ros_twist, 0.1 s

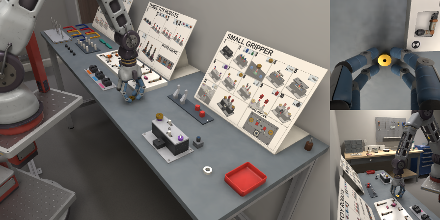R 495 366 18, 0 0 -100, 54 84 0, 19, tips 18 -19 147, 18 17 146, -18 19 147, -18 -19 147. Camera 1030 -471 619, -34 75 -56, 91 41 0

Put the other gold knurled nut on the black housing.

twist: {linear: {x: 0.000, y: 0.000, z: 0.000}, angular: {x: 0.00, y: 0.00, z: 0.00}}
gripper: {position: 0.019}
thumb: {thumb_x: 0.000, thumb_y: 0.038, thumb_z: 0.003}
index: {index_x: 0.000, index_y: -0.011, index_z: 0.002}
middle: {middle_x: 0.000, middle_y: -0.029, middle_z: -0.001}
ring: {ring_x: 0.000, ring_y: 0.035, ring_z: 0.001}
